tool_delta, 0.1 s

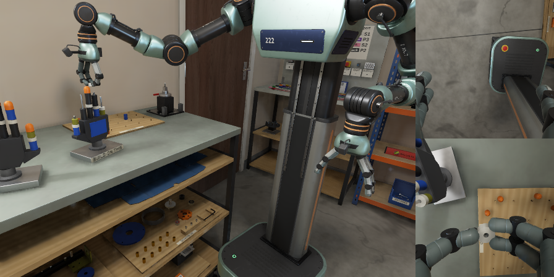R -413 166 917, -5 100 3, -80 -5 60, 10, tips 0 -15 129, 12 12 131, -12 12 131. L 416 364 656, 0 100 0, -66 0 75, 126, tips 0 75 145, 12 -74 147, -12 -74 147. Base. Camera 1226, 1 36 93, 100 -4 0

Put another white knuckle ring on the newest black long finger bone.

R538469479498501482490t500506497i500494497m500494497 L500500500500500500500
